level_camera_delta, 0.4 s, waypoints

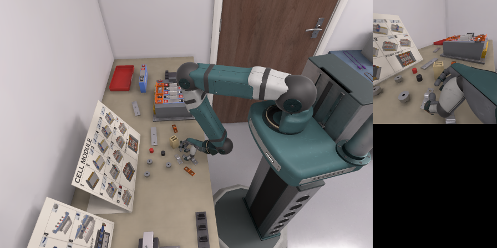R -35 922 636, -67 69 -27, -37 0 93, 12, tips 18 28 106, 18 66 108, 6 43 74. Base. Camera 936, -1 74 67, 100 1 0

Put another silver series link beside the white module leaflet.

R510470560503513495490t500508498i501492498m500500498 B500500500
